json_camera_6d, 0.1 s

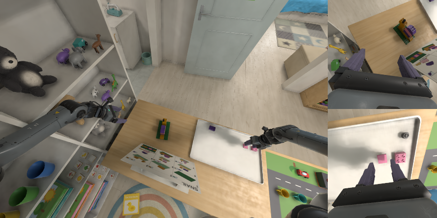R 634 264 803, 0 50 87, 96 24 -14, 45. L -283 42 731, 49 18 85, 53 72 -45, 94. Base. Camera 890, 0 -50 -87
{"right": {"position": [0.634, 0.264, 0.803], "rotation": [0.279, -0.831, 0.481, 0.960, 0.241, -0.140], "gripper": 0.045}, "left": {"position": [-0.283, 0.042, 0.731], "rotation": [0.694, -0.672, -0.260, 0.527, 0.719, -0.453], "gripper": 0.094}, "base": [0.000, 0.000, 0.000]}

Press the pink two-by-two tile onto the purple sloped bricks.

{"right": {"position": [0.634, 0.272, 0.817], "rotation": [0.295, -0.827, 0.479, 0.955, 0.255, -0.149], "gripper": 0.045}, "left": {"position": [-0.283, 0.042, 0.731], "rotation": [0.694, -0.672, -0.260, 0.527, 0.719, -0.453], "gripper": 0.094}, "base": [0.000, 0.000, 0.000]}
